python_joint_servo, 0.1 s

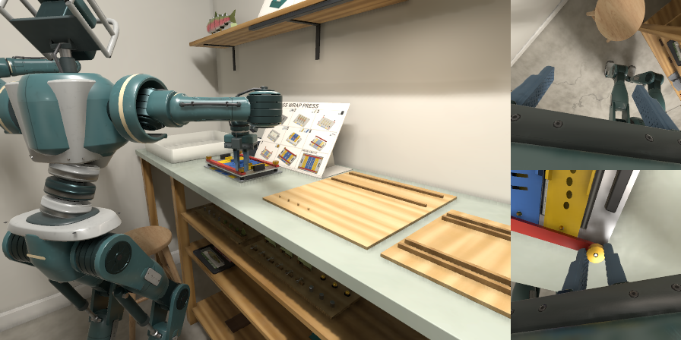R joints 59 89 -63 125 -93 87 40, 328 -378 55, 0 0 -100, -8 -100 0, 23. L joints -12 116 27 111 118 -93 30, 365 370 236, 0 0 -100, 0 -100 0, 110. Torso joints 369. Base. Camera -602 -725 327, 92 29 -28, 29 -96 -3
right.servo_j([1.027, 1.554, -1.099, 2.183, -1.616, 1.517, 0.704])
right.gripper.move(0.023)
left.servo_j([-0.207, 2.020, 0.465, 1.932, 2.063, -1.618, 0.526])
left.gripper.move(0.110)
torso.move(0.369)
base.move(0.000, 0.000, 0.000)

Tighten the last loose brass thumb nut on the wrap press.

right.servo_j([1.023, 1.554, -1.095, 2.183, -1.616, 1.517, 0.817])
right.gripper.move(0.014)
